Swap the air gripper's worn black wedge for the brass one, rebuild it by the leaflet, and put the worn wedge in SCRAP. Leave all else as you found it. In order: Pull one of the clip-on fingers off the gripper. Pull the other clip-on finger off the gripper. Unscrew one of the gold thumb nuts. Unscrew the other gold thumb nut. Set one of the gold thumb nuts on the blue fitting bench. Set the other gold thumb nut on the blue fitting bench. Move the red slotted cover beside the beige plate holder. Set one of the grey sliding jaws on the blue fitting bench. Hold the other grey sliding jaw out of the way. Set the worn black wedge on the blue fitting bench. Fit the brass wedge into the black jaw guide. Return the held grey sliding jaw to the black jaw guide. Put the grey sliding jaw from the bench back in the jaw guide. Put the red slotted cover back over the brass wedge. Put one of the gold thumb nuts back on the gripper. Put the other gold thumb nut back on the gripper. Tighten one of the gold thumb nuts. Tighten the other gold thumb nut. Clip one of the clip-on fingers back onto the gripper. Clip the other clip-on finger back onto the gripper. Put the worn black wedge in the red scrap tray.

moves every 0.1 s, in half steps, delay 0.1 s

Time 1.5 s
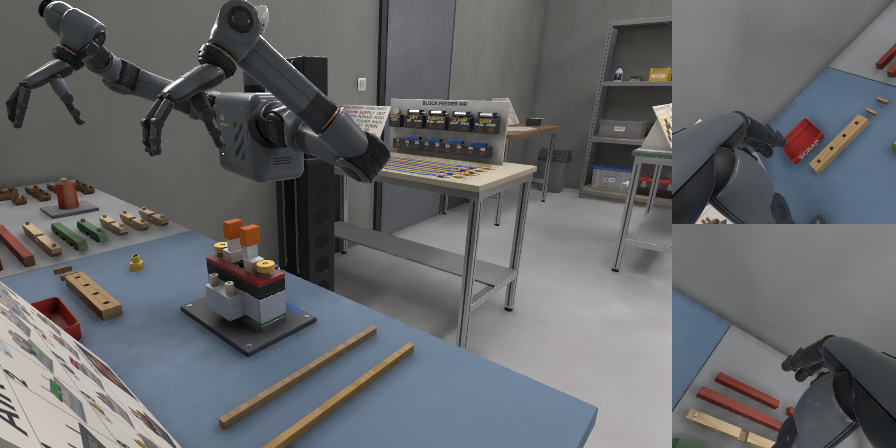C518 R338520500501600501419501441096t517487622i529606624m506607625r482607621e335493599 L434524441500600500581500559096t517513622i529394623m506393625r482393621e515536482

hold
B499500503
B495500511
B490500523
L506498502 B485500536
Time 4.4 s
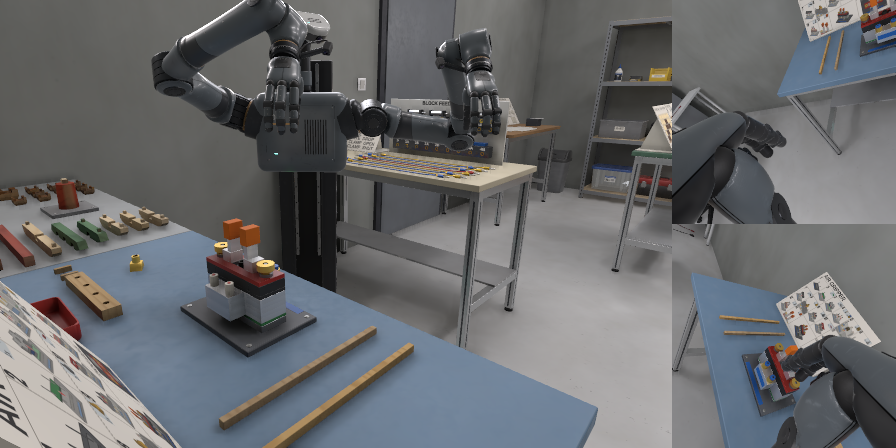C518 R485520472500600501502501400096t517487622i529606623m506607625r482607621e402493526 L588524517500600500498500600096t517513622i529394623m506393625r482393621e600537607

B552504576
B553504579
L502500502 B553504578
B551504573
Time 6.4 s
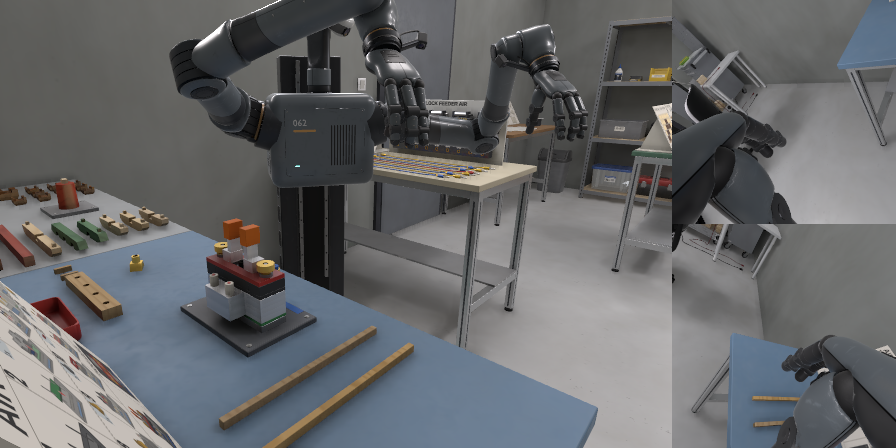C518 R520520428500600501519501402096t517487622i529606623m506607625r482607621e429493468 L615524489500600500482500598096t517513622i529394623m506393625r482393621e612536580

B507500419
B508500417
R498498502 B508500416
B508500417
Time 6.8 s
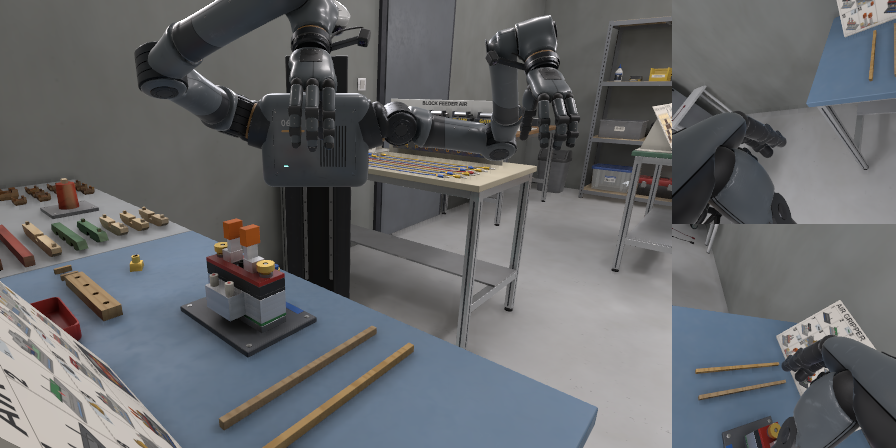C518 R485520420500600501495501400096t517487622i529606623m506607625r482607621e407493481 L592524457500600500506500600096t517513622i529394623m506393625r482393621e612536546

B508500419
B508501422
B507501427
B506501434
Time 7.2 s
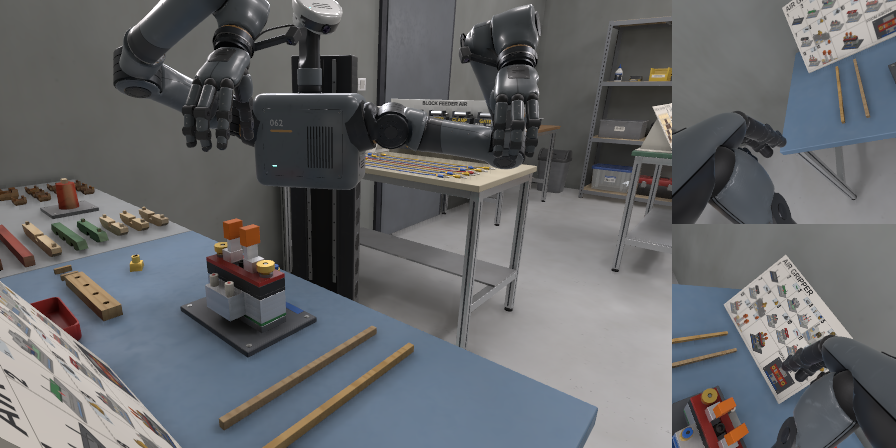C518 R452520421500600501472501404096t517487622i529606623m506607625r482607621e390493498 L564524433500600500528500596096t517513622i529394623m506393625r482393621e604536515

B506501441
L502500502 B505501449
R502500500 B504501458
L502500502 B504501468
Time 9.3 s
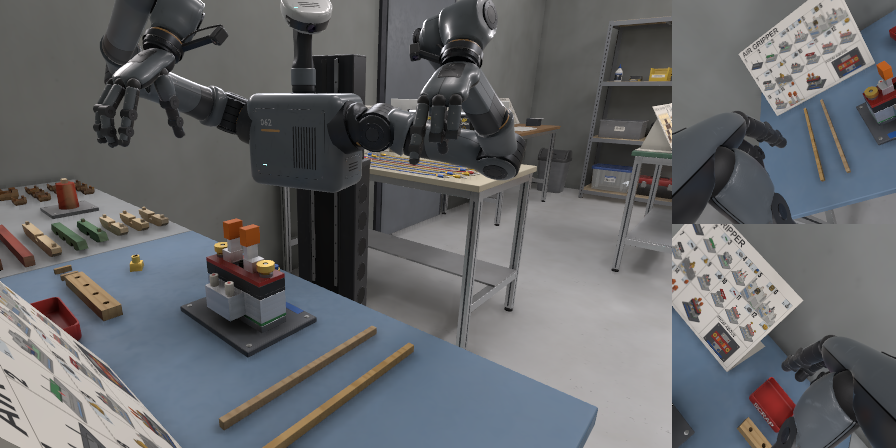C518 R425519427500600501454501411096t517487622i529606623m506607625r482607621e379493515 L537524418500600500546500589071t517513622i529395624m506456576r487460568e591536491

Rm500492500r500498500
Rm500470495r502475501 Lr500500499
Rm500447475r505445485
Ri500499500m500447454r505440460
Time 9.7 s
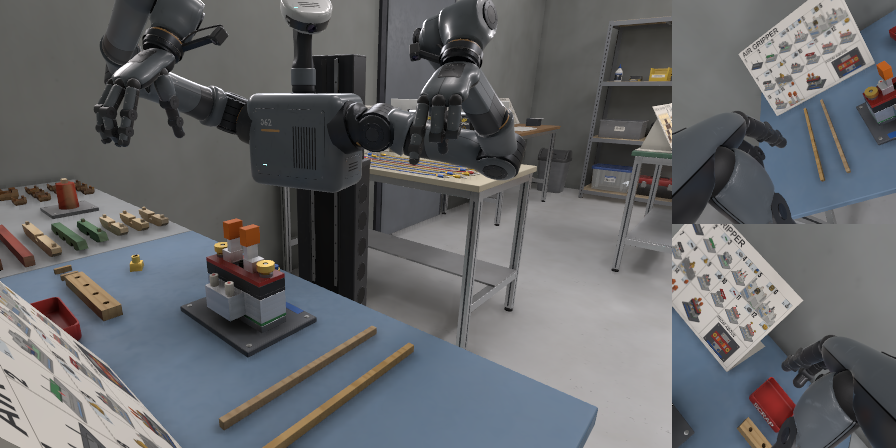C518 R425519427500600501454501411087t517487622i529606623m506576619r484580621e379493515 L537524418500600500546500589071t517513622i529395624m506456575r487460567e591536491

Rm500468457r503460446
Rm500489474r501485463
Rm500498491r500497485
Rr500500495
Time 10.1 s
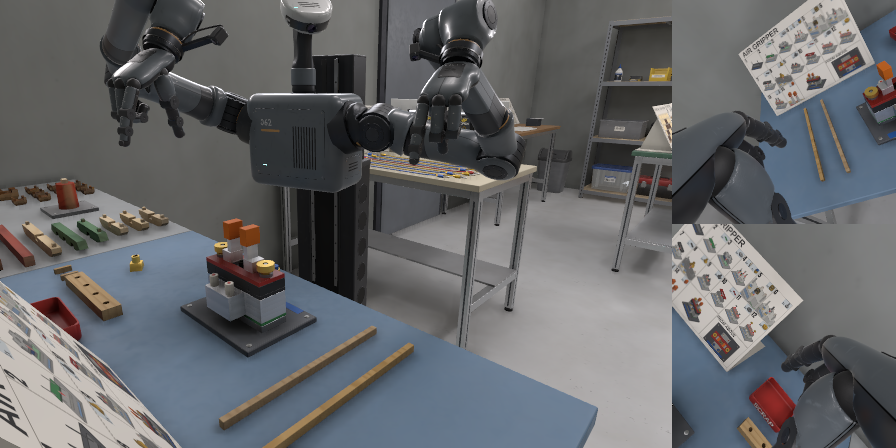C518 R425519427500600501454501411071t517487622i529605624m506544576r487540570e379493515 L537524418500600500546500589071t517513622i529395624m506456575r487460567e591536491

R502502500t500503501i499492501 L496502500t500497501i499508502
R506508500498504496500t500508502i499486502r500501497 L484506497502500502500t500492502i499514502
R512518500496508492500t500511502i499484501 L468514491504500506500t500488502i499516501
R518530499494512488500t500510501i499487500 L447522484508502512500t500490501i499511500
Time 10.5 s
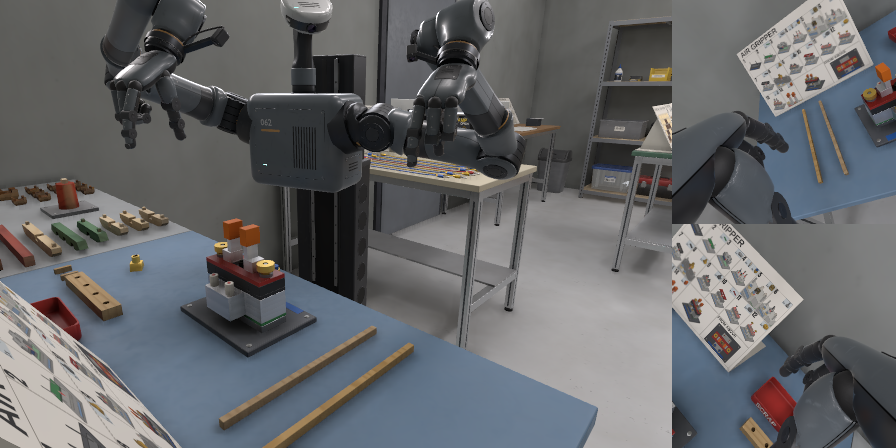C518 R427521427503600499452501413057t517494624i528592625m506544575r487540567e379494515 L534526417498600502546500589057t517506624i528408625m506456575r487460567e591536490

R526538499491516484500t500512500i499489500 L429530479511502514500t500489500i499510500
R528542499489518482500t500510500i500495500 L419536475513502516500t500490500i500504500
R530546499489518482500t500510500i500496500 L413538475513502518500t500490500i500504500
R530546499487518482500t500504500i499493499 L411538476513502518500t500501500i500501500
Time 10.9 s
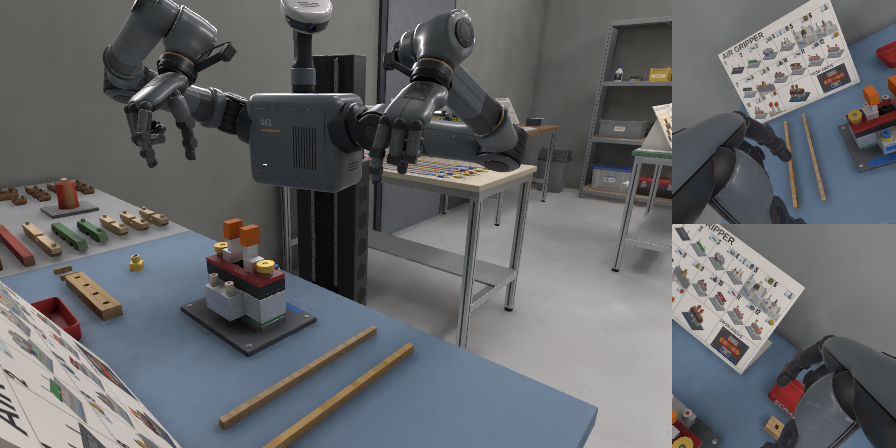C518 R433530427515599491441501419040t517507624i527582625m506544575r487540567e377498514 L516533412487599511548496588041t517493624i527416625m506456575r487460567e589530485

R530544499489520482500t501520499i498476496m500500497r500500497 L413538475513504518500t500488500i499515499m500500498r500500498
R530544499489520482500t500501499i500501500m500500499r500499500 L411538476513504518500t500500499i500502500m500500499r500499500
R532546499489518482500t500501500i501507501m500500501r500500501 L411536476511502518500t500499500m500501500
R530544499489518482500t499494500m500500502 L419534475511500518500t500501500i500498500m500500501r500500501
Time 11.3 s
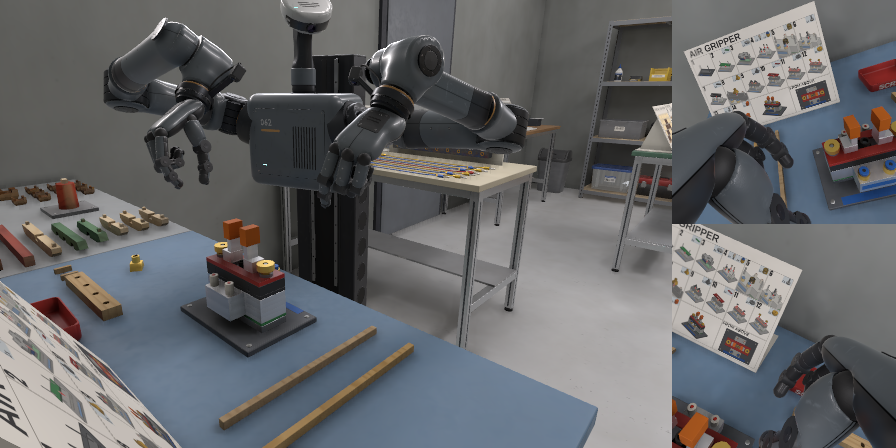C518 R440540426525595480430503429029t517514624i526576625m506544574r487540566e378503512 L497541408477595522551493586034t517490624i526421625m506456574r487459566e585518478

R528542501489518482500 L423534475511500518500i500498500e470524453
R528542501489516484500i500501500 L421534475511500518500e460572442
R530542499491516484500 L421536475511502518500
R524534499493514486500 L435528481509502514500
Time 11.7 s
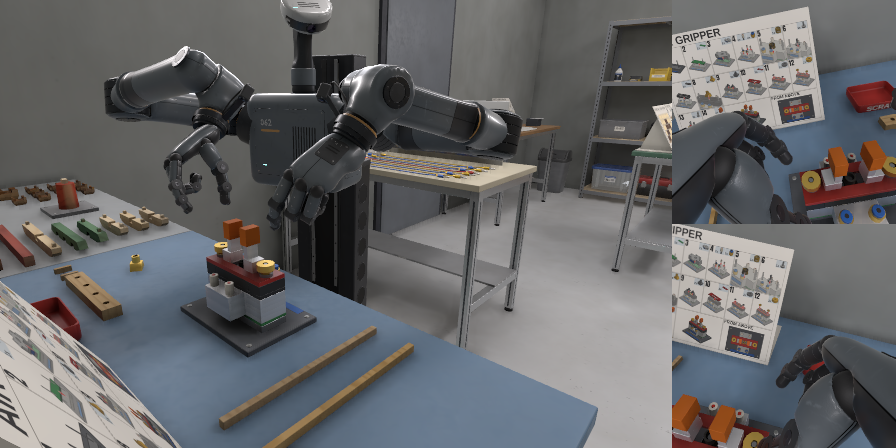C518 R447549425533589469422507438034t517512624i527581625m506544575r487540567e379509510 L480549403466589531552491585035t517489624i527420625m506456575r487460567e577526466

R516524501494510490500 L454518490504500510500
R508510502 L474508497502500506500
hold
R500500500500500500500
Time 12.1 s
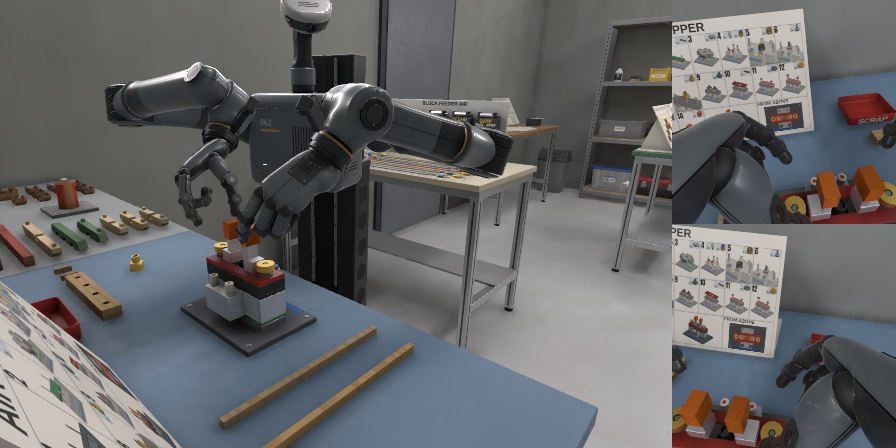C518 R449552425536586464419509442034t517512624i527581625m506544575r487540567e379511509 L474551401462586534553491584035t517489624i527420625m506456575r487460567e572531463

hold
hold
hold
R506514496t500505500i499495500 L496514506t500496500i500505500
R514528491 L490530510t500491500
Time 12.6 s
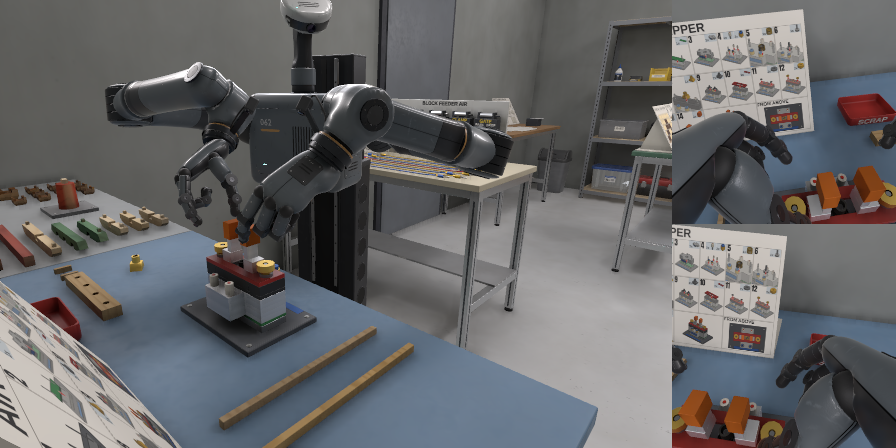C518 R449553425536586464419509442033t517513624i527580625m506544575r487540567e380511508 L473552402462587533553491584034t517488624i527420625m506456575r487460567e573531463

R520540487 L487542515t500491500i500505500
R519546485500502500500t500504500i499495500 L485542515500502500500t500496500i500505500
R518540487t500504500i499495500 L485540517t500500499i500502500
R514532489 L487534515t500492498i499510498m500500499r500500499
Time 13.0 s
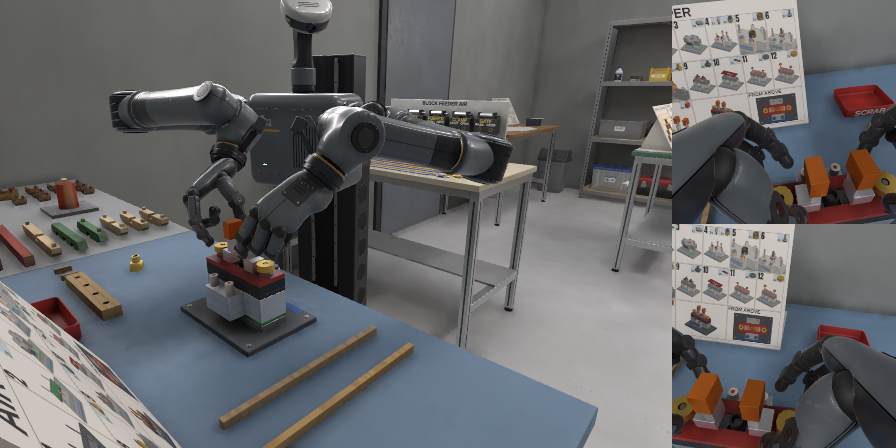C518 R454562422535587464419509442024t517518624i526573625m506544575r487540567e384515505 L470561405463586534554491584023t517481624i526427625m506456575r487460567e573535464

R512524492t500503499i499496499r500500499 L488528512t500498500i500502500m500501500r500499500
R510518494t501511498i499488497m500500497r500500497 L492520510t500493499i499508498m500500499r500500499
R504512498t500501500i500501500m500500499r500500499 L496512506t499502501i500497501m500500501r500500501
R502504500m500500501r500500501 Lt500502500
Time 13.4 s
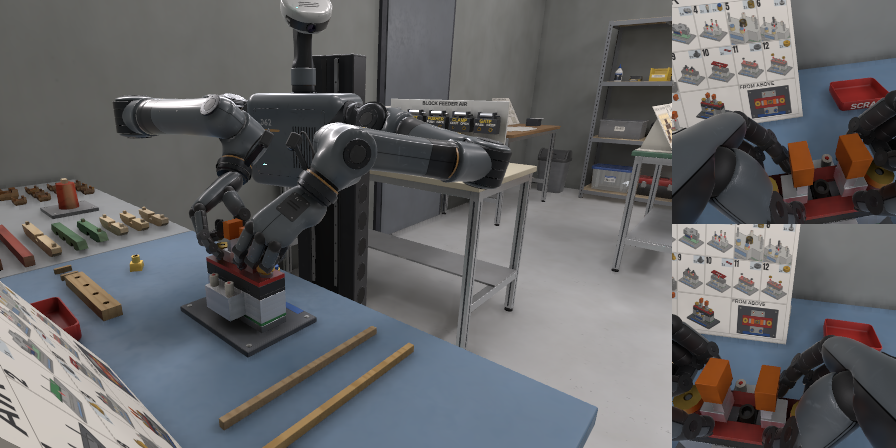C518 R456567421535587464419509442012t517525623i525565623m506544573r487540565e386517503 L469566407463586534554491584015t517476623i525433624m506456574r487460566e573537464

Rm500500502
Rm500500501r500500501
Rt500503500i500497500 Lt500497500i500503500
Rt500506500i499495500 Lt500495500i500506500
R500498502 L498498502498498500500
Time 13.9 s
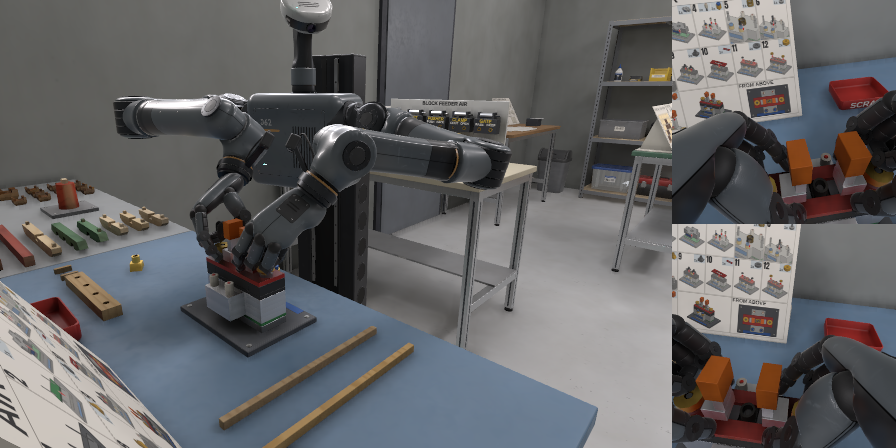C518 R456566421535586464419509442018t517523624i526570625m506544575r487540567e386517503 L469566407463586534554491584018t517478623i526430625m506456575r487460567e573537464

Rt500505500i500495500 Lt500496500i500506500
Rt500504500i500495500 Lt500496500i500506500
R500498500t500504500i500495500 Li500506500
Rt500501500i500499500 Lt500501500i500503499
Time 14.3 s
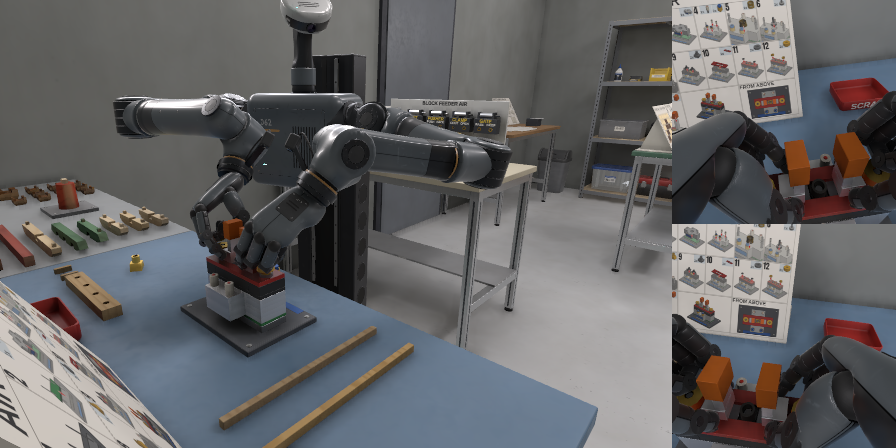C518 R456566421535586464419509442010t517528624i525565625m506544575r487540567e386517503 L468566407462587532553492584011t517473624i525436626m506456575r487460567e573536464

Rt502515496i499486495m500500498r500500498 Lt501486496i499516494m500500498r500500498
Rt504529488i498472487m500500497r500500497 Lt503471489i498529486m500500497r500500497
Rt505539481i497463479m500500497 Lt505460482i497537478
Ri497465480m500500497r500500497 Lt506462483m500500497r500500497
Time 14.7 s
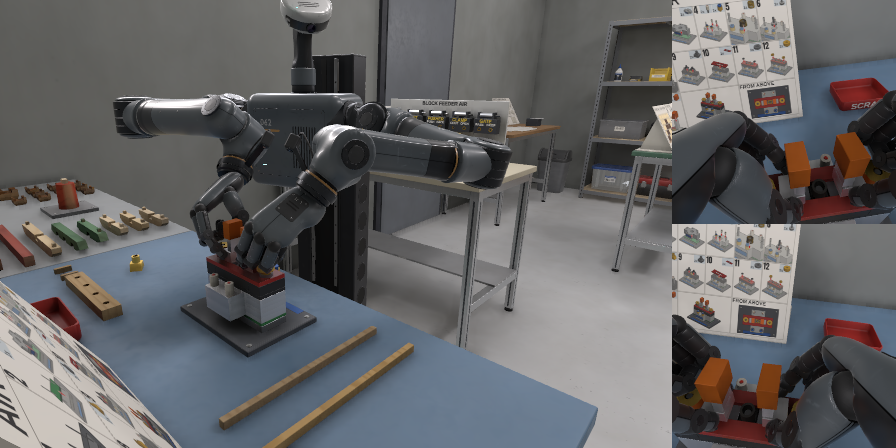C518 R456566421535586464419509442007t516530623i525563624m506544573r487540565e386517503 L468566407462587533553491584008t516472623i525439625m506456573r487460565e573536464

Rt507537482i497463479m500500497r500500497 Lt507462483i497537478m500500497r500500497
Rm500500497 Lm500500497r500500497
Rt510536483m500500497r500500497 Lm500500497r500500497
hold
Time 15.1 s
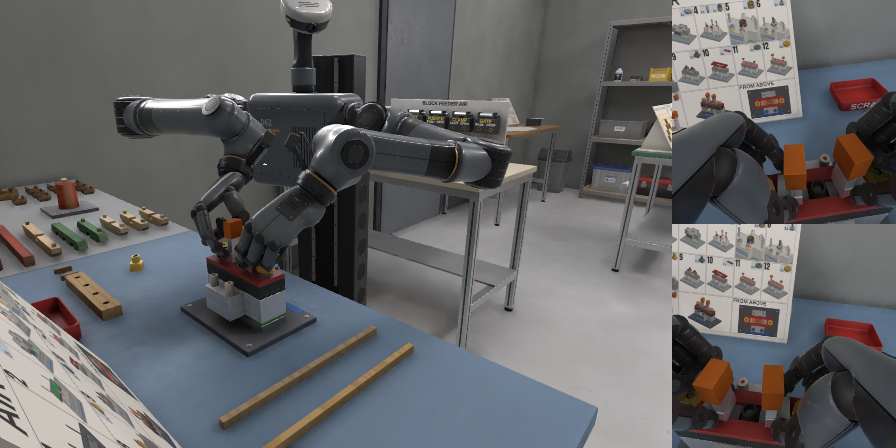C518 R456566421535586464419509442005t513532622i525563624m506544569r487540562e386517503 L468566407462587533553491584006t513470623i525439625m506456570r487460562e573536464

Rm500500497r500500497 Lt510463482m500500497r500500497
R498492500 L502494498
R498482500 L502486498m500500497r500499498
R498468500t511536483m500500497r500501498 L502474498
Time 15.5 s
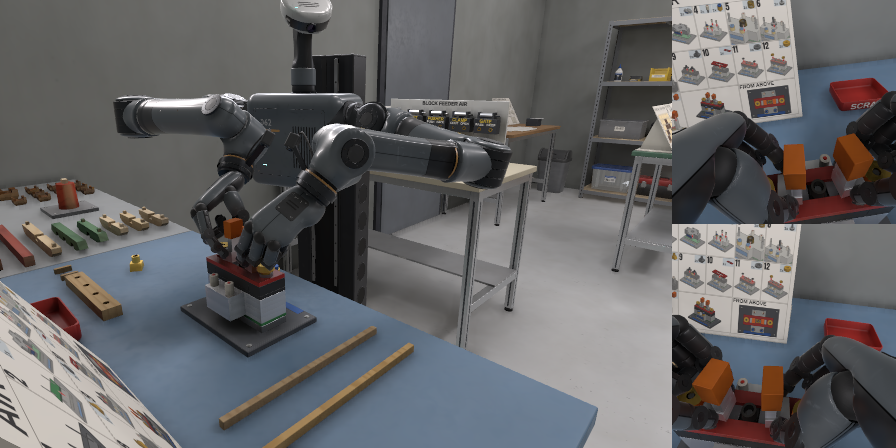C518 R456565421535587465419510442005t513532623i525563624m506544566r487540558e386516503 L468565407463587533553491584006t513470622i525439625m506456566r487459558e573536464

R496458502 L502462500
R490458498 L502462498t511463483m500499498r500499499
R484474495t512537482m500501499r500502499 L498470494
R465488483 L491480474
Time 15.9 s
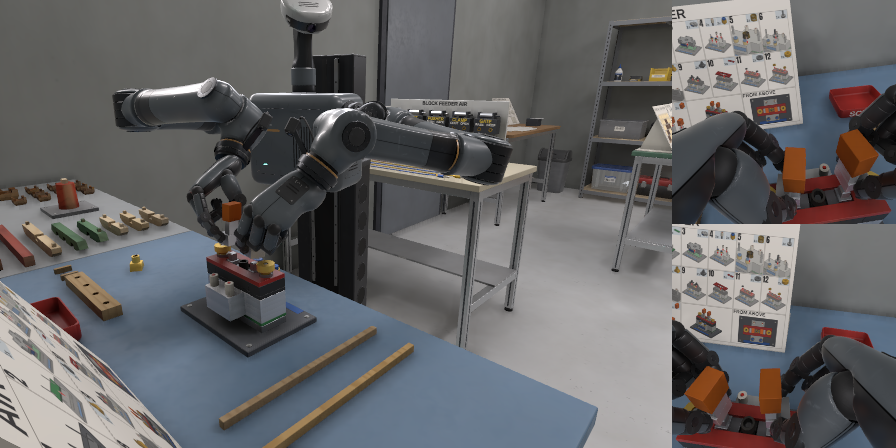C518 R454558420535587464419509442005t513532623i525563624m506544564r487542557e385513504 L468558407462587532553492584006t511469622i525439625m506455564r487458557e572534463

R451498478 L482492457
R457504484 L476510447t514464483i497537478r500499499
R472510489 L476530443
R474526489 L478548443
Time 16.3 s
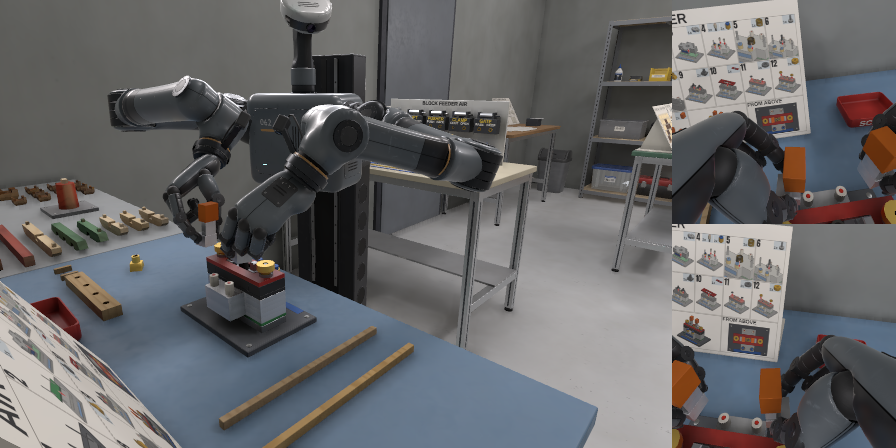C518 R445559417535586464419509442006t513532623i525563624m506545563r486543556e381514507 L464560396463587533554491584006t513470622i525439625m506455563r486457556e564538457

R463544483e484528511 L480562443
R451564478t513537482e482538511 L478570443
R443576476 L476572443
R439580476 L478570445t513463482
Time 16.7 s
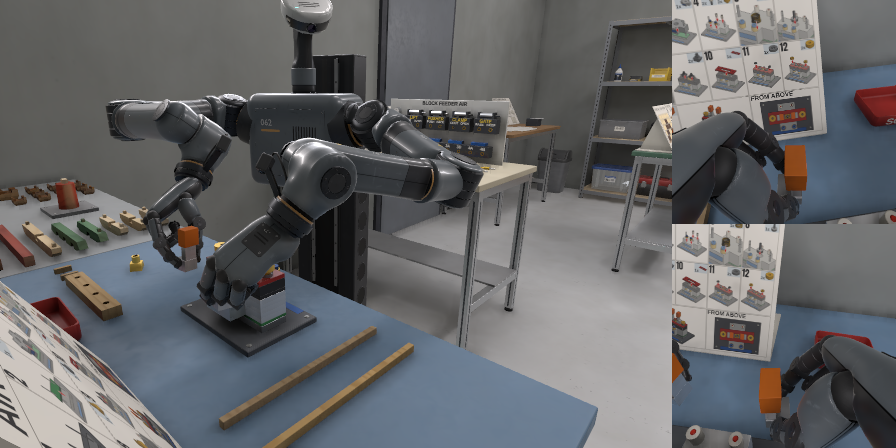C518 R436572412535587465419509442006t514531623i525563624m506545563r486543556e378521509 L459574383463587533554491584007t513470622i525439625m506455563r486457556e553544453

R441578476 L480568449
R453570482 L486558461
R467558487 L491548476
R484540495 L498534490
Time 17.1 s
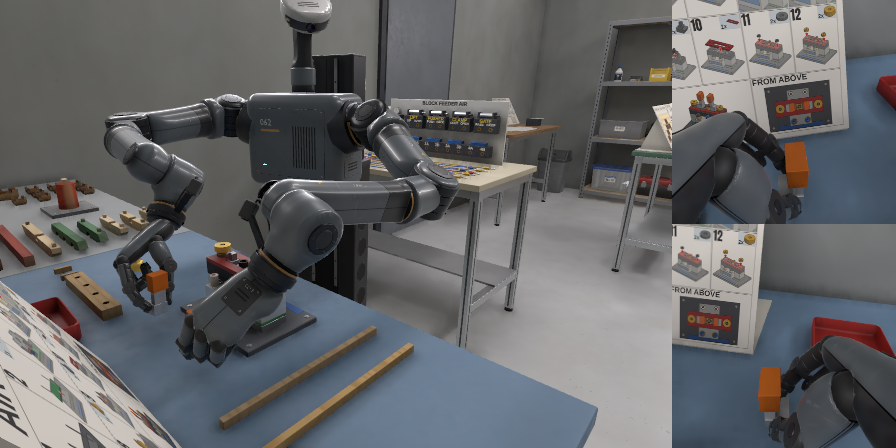C518 R425587408535587465419510442006t514531623i525563624m506545563r486543556e377528511 L455587375463587533554491584007t516471623i525439625m506455563r486457556e543548450

R496522498t513537481 L500520498
R500510502 L502508500
hold
hold
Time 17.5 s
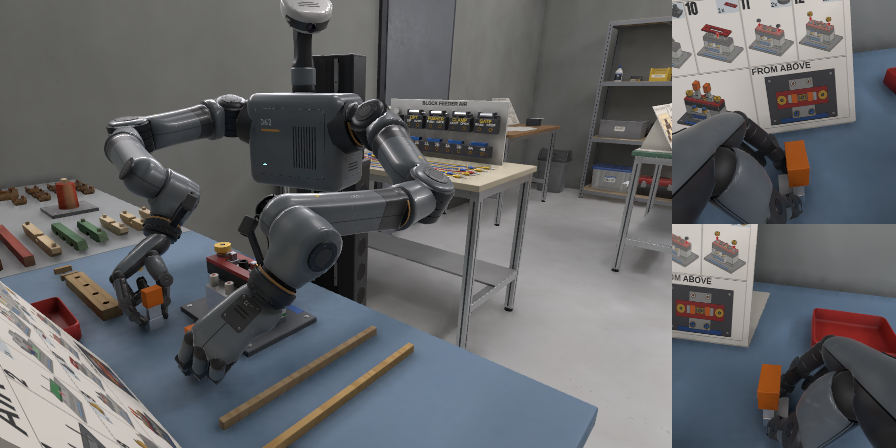C518 R425591408535586464419509442007t517530623i525563624m506545563r486543556e377529511 L455590374463587532553492584007t517471623i525438625m506455563r486457556e542549451

hold
Rt504521493i498479492 Lt505480493i498521491
R500498500t499500500i500499500 L500498500t499500500i500501500
Rt499499500i500501500 Lt500501500i500499500
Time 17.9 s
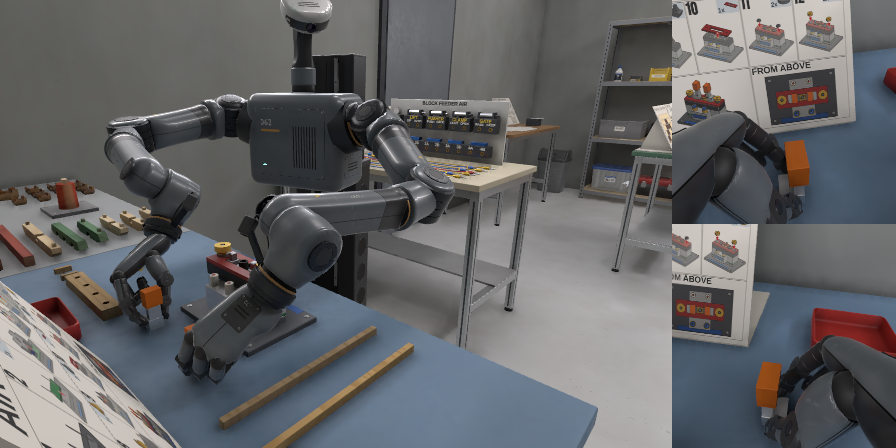C518 R425590408535586464419509442008t517530623i525564625m506545563r486543556e377529511 L455590374463587532553492584009t516472623i525438625m506455563r486457556e542549450

R500498500t500499500i500501500 Lt500501500i500498500
Rt501499499i500502499 Lt501501500i500498500
Rt501498500i500502500 Lt501502500i500498500
Rt501491500i501509500m500499504r500498504 Lt501507500i501492500m500501504r500502504
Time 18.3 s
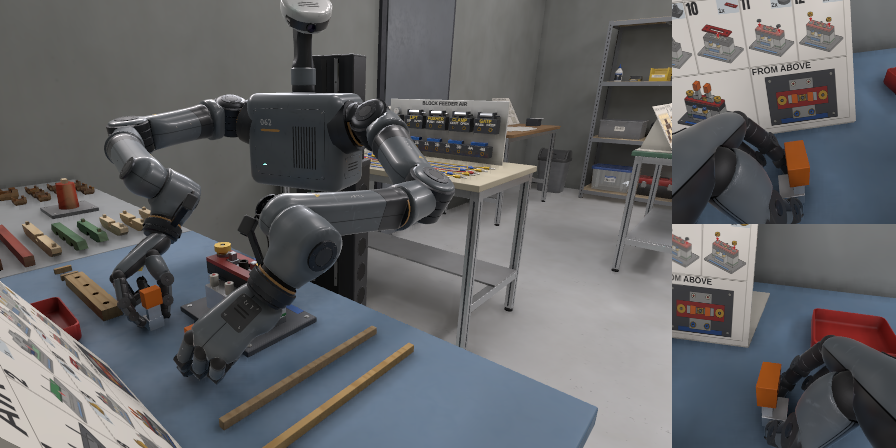C518 R425590408535586464419509442012t517527623i525566625m506545563r486543556e377529511 L455590374463587532553492584013t517474623i525435625m506455563r486457556e542549450

R500498500t500491500m500500506r500497506 L502496500t501507500m500500506r500503506
R494486504t499494500i500505500m500500506r500498507 L506484496t500505500m500500506r500502507
R486470511m500500506r500499506 L510470490m500500506r500501506
R484454513i500499500m500500505r500500504 L511454486m500500505r500500505
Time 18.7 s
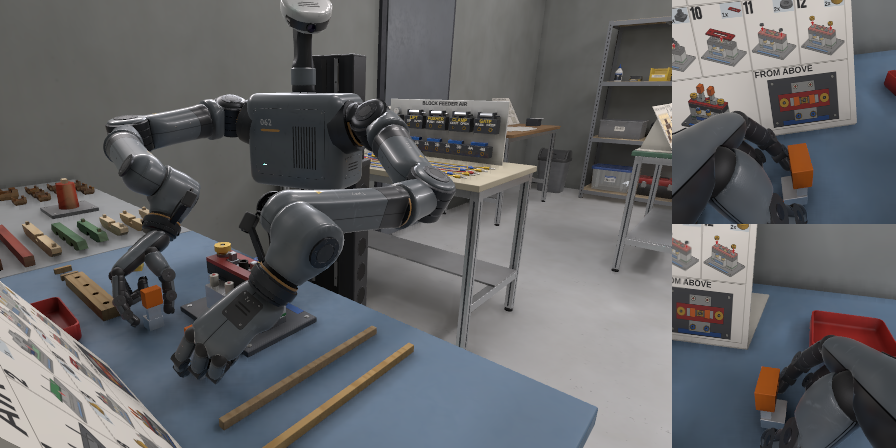C518 R423587409535586464419509442023t517519623i526573625m506544570r487540563e375528512 L457587373463587532553492584022t517480623i526428625m506456570r487460563e542548450

R488444512t500501500m500499505r500500503 L512440488m500501504
R498434512 L512432500m500500503e516468493
R514430511502500502500 L511428516
R537432519504500504500 L520434537496500496500m500500501
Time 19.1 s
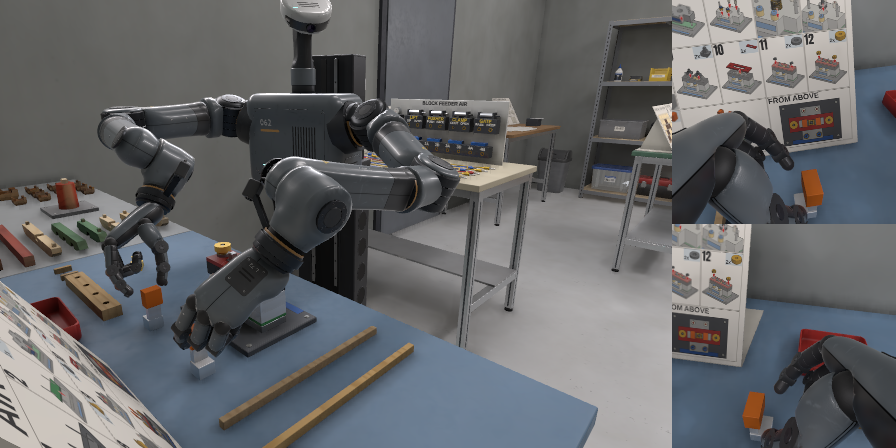C518 R423574411535587464419509442022t517520623i526573625m506543575r487540566e373521514 L459573373463587532553492584022t517481623i526428625m506456575r487460566e545542449

R555436528504500506500 L528442557494500494500
R570444537506500508500 L537448573494500494500
R576448539506500510500 L539450578494500494500
R578464541506500510500 L541464582494500494500
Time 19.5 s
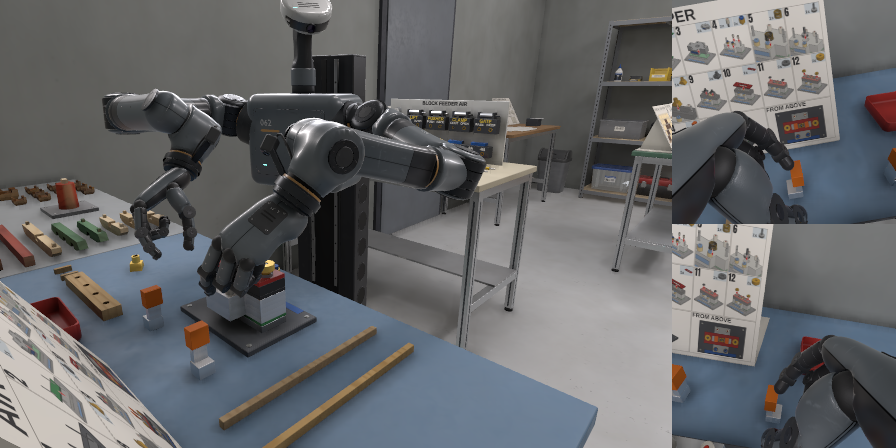C518 R437561418530590468418507443022t517520623i526573625m506543575r487540566e378513510 L466561387466590527552494585022t517481623i526428625m506456575r487460566e561537455

R576482539506500510500 L539480582494500494500
R559498530506500508500 L531496567496502494500
R539506520504500504500 L520508545498502496500
R518518509 L509518522
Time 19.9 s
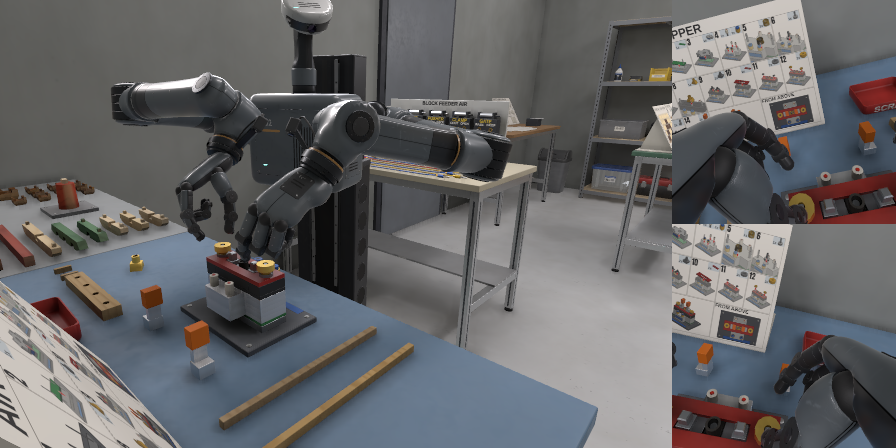C518 R450559425525592471418505443022t517520623i526573625m506543575r487540566e385510505 L474559401469592523552496585022t517481623i526428625m506456575r487460566e573532464

R506526504 L502524508502500498500
R500528500 L500528502
R500524500 L500526500500500500500
R500514500 L500516500
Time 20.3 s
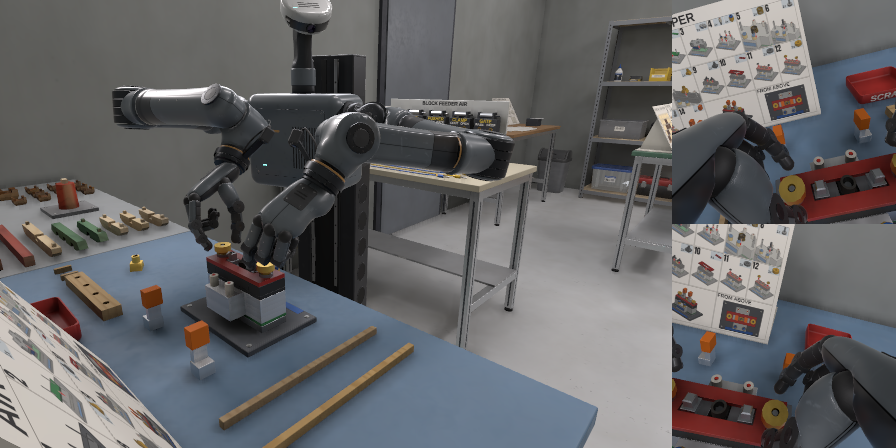C518 R450565426525593472418505443022t517520623i526573625m506543575r487540566e385512504 L474564402470593523552495585022t517481623i526428625m506456575r487460566e574533465

hold
hold
R500500500
R498500502t500502500i500497500 L498500502t500498501i500502500
R487502515500500502500t500504500i499496500 L488500512t500497500i500505499e498496498
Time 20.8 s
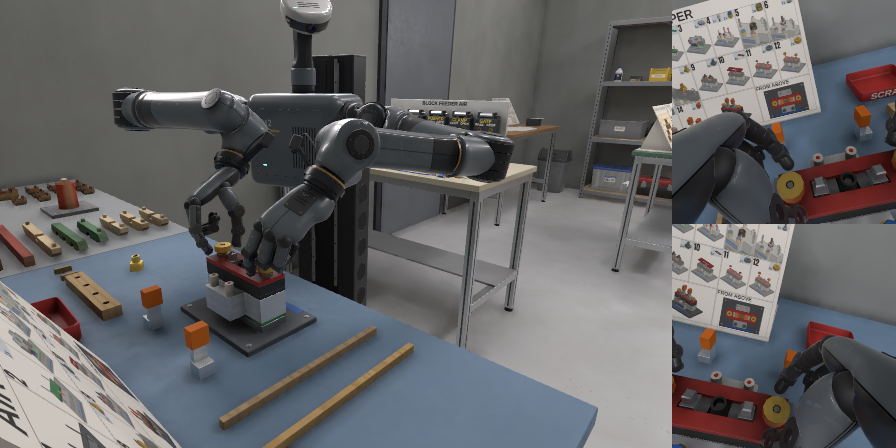C518 R450566426525593472418505443021t517520623i526572625m506543575r487540566e385513504 L474565402470593523552496585022t517480623i526428625m506456575r487460566e574533465

R477502527t501514498i499486497m500500498r500500498e477504515 L481498525t501487498i499513497m500500498r500500498e498496498
R493502532t500502500i500497500m500501500r500500501 L495498532t500497499i500503499m500500499r500500501e510488510
R517500529t500498500i500503500r500500501 L517500529500502498500t499501500i500497501m500500501r500500501e527476523
R528498503m500500501 L528500503t499505501m500500501r500500501e517484515
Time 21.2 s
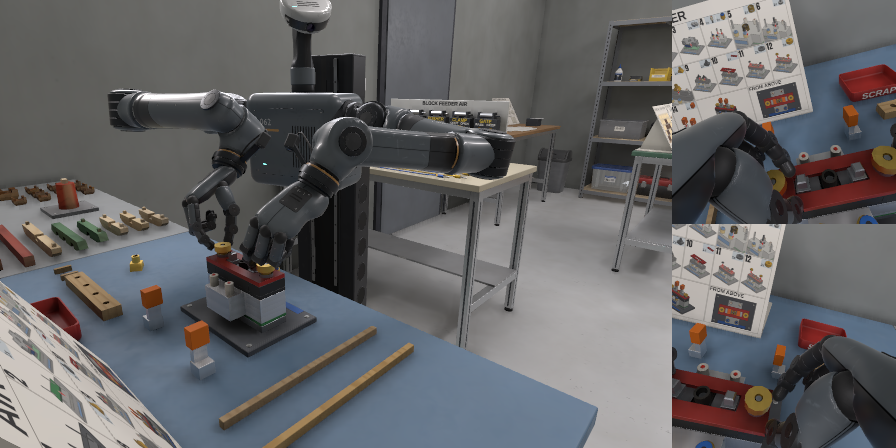C518 R449566432525593471418504443013t517526623i525566624m506544574r487540567e383513506 L473565408471593523553496585013t517474623i525433624m506456574r487460567e577530467

R529500475 L527500475i500496501e504496504
R537500467 L537502465
R547502468i500498500 L547502464
R516498457i500494500 L518502453500496502500i499507499
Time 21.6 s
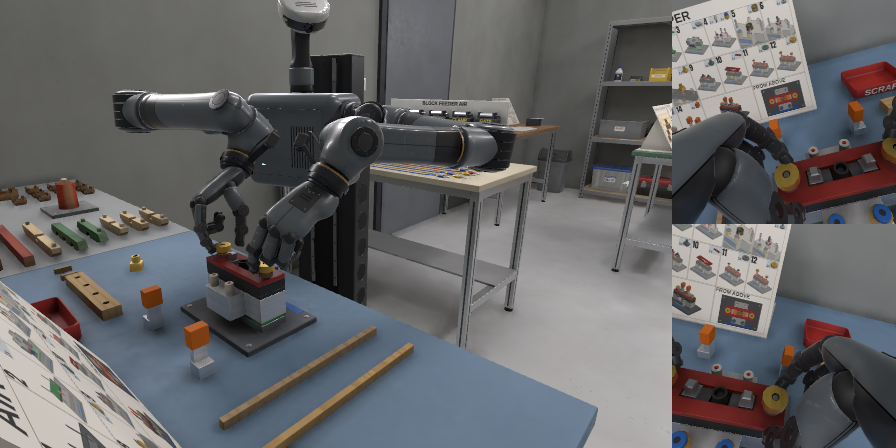C518 R455566426524593472417504444021t517523623i526576625m506544575r487540567e389513502 L478565403471593524553495584021t517477623i526424626m506456575r487460567e578529468

R472496449i499492500 L472498447500498502500i499509499
R449498478i500498500 L447498480i500502499
R451502518500502498500 L451500518
R457500532 L457498532i500499500
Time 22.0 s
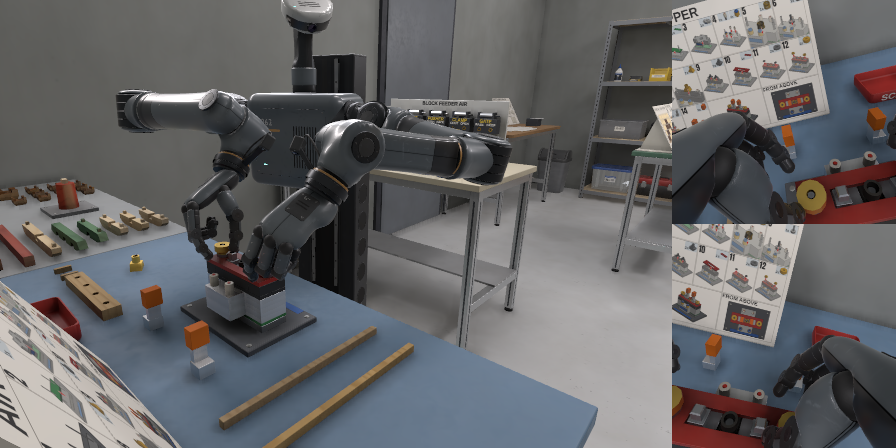C518 R450566422525593472418505443022t520518624i526569625m506544575r487540567e386513503 L473565398471593523552495585020t511480623i526431624m506456575r487460567e572534463

R457498530t496505500 L457500534t506497501
R488500541t496509499 L488500543t508493500
R528504549t498509499 L528502551t506492500
R549500522t500503500 L547502522500500500500t501497499
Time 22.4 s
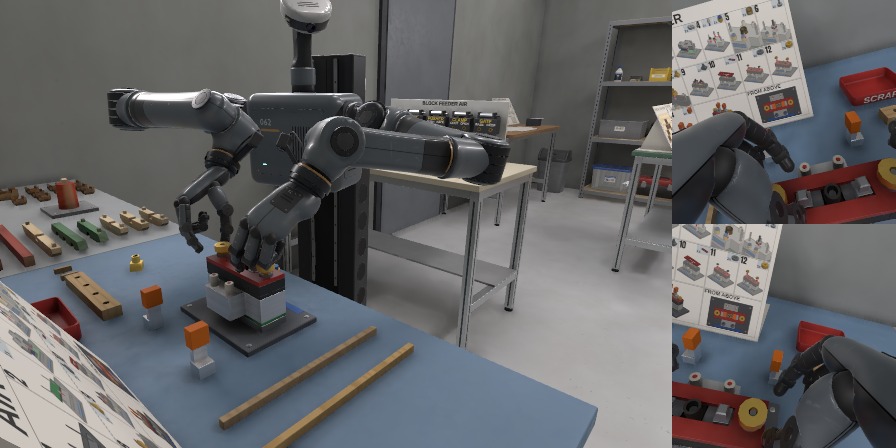C518 R447566431525593471417505444017t516523623i526570625m506544575r487540567e382512507 L470565407471593523553495585017t518477624i526430625m506456575r487460567e575532465

R545496482t501500500 L545498484t499500500
R541500468t501498500 L543500470
R543502468 L545502466
R512500459500496500500i499493499 L514502455t499501500i499509499
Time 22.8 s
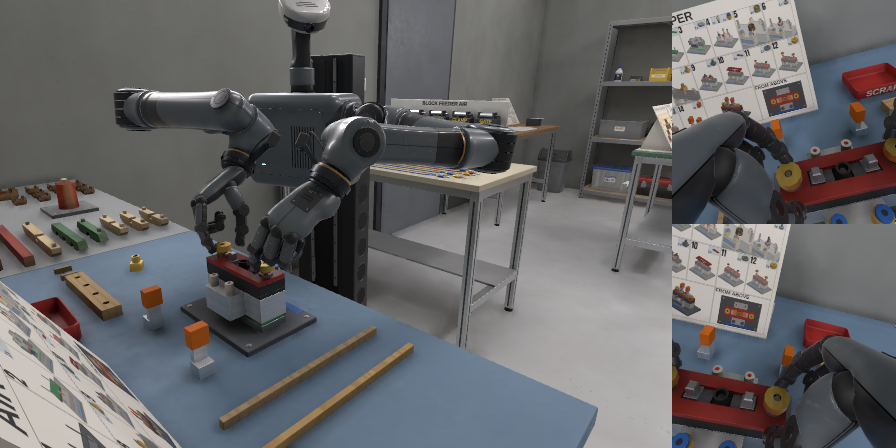C518 R454566426524593472417505445020t517523623i526575626m506544575r487540567e390512502 L478565403471593523553495585020t517477624i526424625m506456575r487460567e578529468

R472498451i499492499 L472498449500498500500i499509499
R451500478i500498500e477506513 L449498480i500502500
R451502518i500501500e463506522 L451500518500500498500i500499500e485504487
R457498532 L457498530e488506490
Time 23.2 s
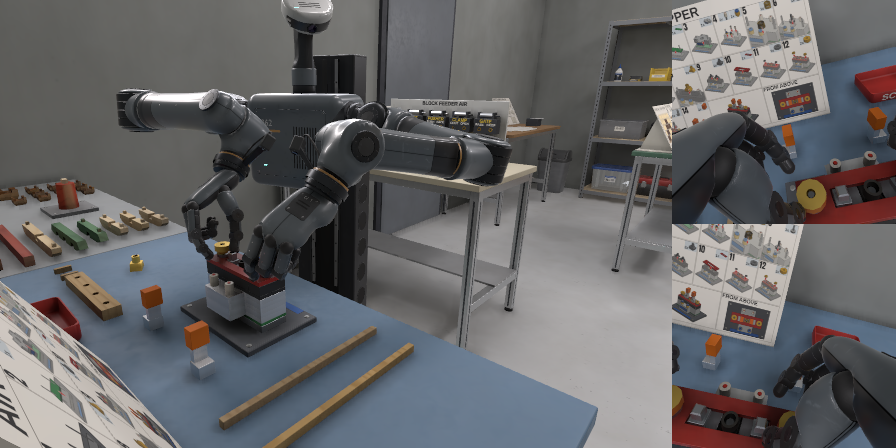C518 R450566422525593472418505443022t520518624i526569625m506544575r487540567e386514503 L473565398471593523552495585020t512480623i525431625m506456575r487460567e572534463

R457496530500502502500t496505500 L457500534t506497500e484512489
R488500541t497509499 L488500543t507493500e519492515
R528504551t498510499 L528502551t506492500
R547500522t500504500 L547502522t501498500
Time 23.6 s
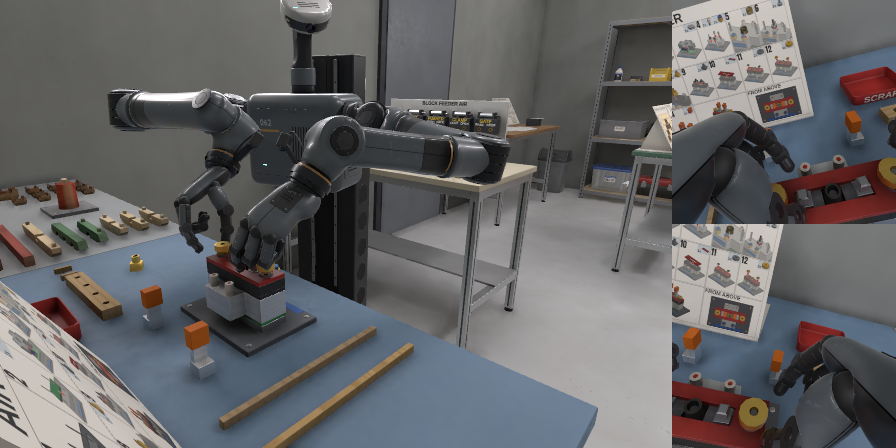C518 R447566431524593472417505444017t516523623i526570625m506544575r487540567e382513507 L470565407471593523553495585017t518477624i526430625m506456575r487460567e575532465

R545496482t501500500 L545498484t499500500
R541500468t501498500 L541500470t498501500
R543502470 L545502466
R514500459500496500500t500499500i499493499 L514500455i499509499
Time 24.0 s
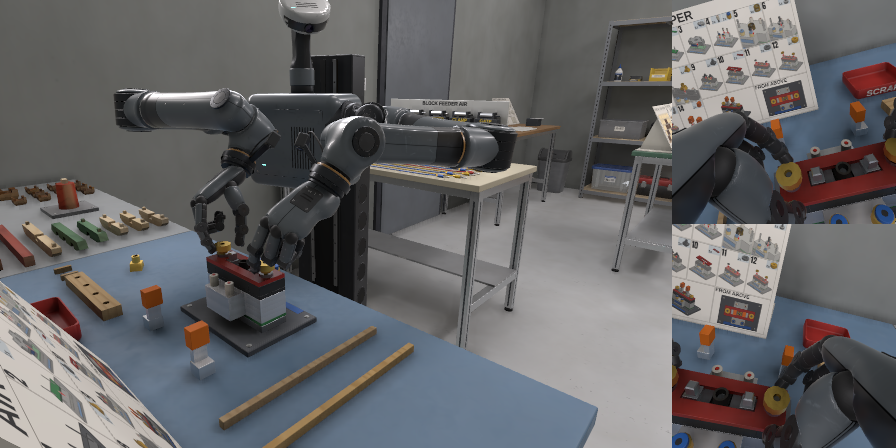C518 R454566426524593472417505445020t517523623i526576625m506544575r487540567e390513502 L478565403471593524553495585020t517477624i526424625m506456575r487460567e578529468

R472496451i499492499 L472498449i499509499
R451498478i500498500 L449498480i500502500
R451502516 L453500518i500499500
R457500532i500502500 L457498532
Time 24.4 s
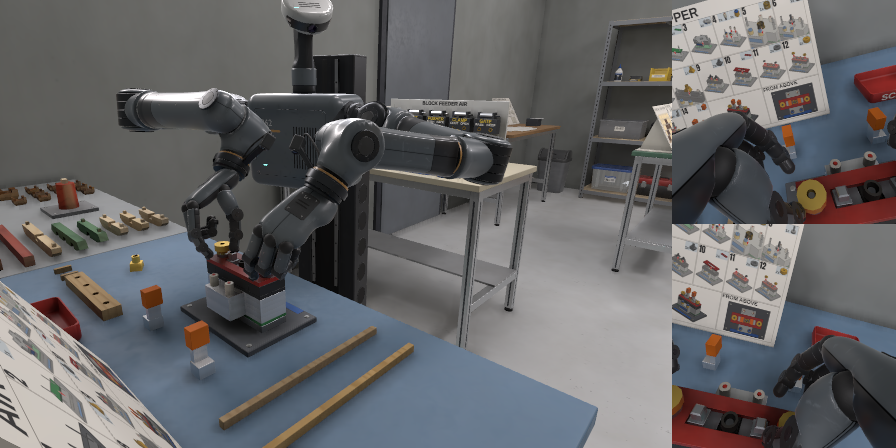C518 R450566422525593472418505442022t521518624i526569625m506544575r487540567e387513503 L473565398471593523552495585020t512480623i525431625m506456575r487460567e572534463

R455498532500502500500i500501500 L455500534t506497500
R486500541t496508499 L488500543t507494500i500499500
R528504549500502500500t498509499 L528502551500500500500t506492499
R549500522t500503500 L547502522t501498500
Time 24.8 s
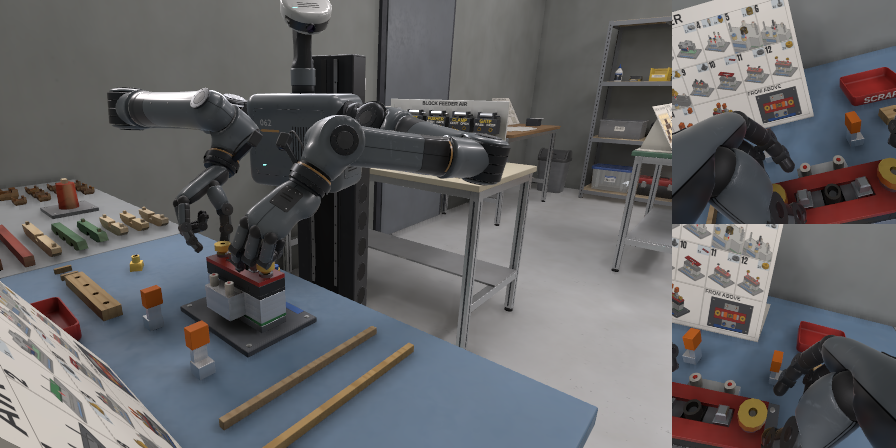C518 R447566431525593472417505444018t516523623i526570625m506544575r487540567e382512507 L470565407471593523553495585018t518477623i526430625m506456575r487460567e575532465

R547496484t501500500 L545498484t499500500
R541500468 L541500470e512480512
R543502468e541510474 L545502466i500507499
R512500459500496500500t500499500i499493499 L514502457500498500500i499509499
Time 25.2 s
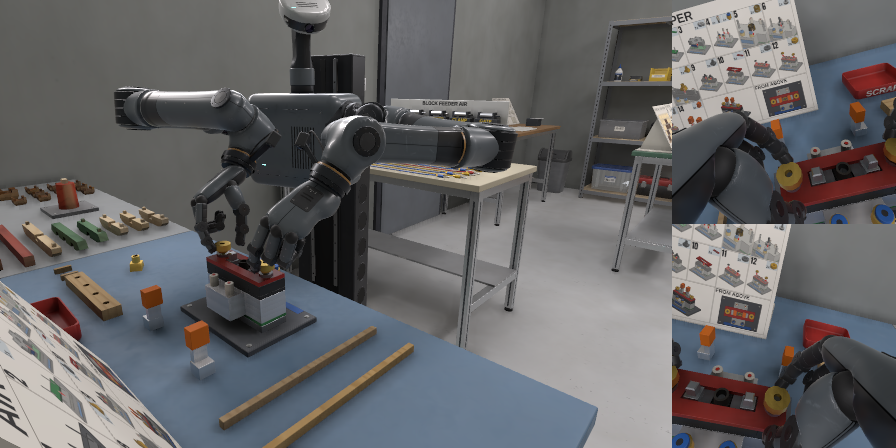C518 R455566426524593472417504445020t517523623i526575625m506544575r487540567e390513502 L478565403471593524553495585020t517477623i526424625m506456575r487460567e578528468

R470498451i499492499 L470498449i499509499
R451498478i500498500 L449498478i500502500
R453502518 L453500518i500499500
R457498532i500502500 L457498532
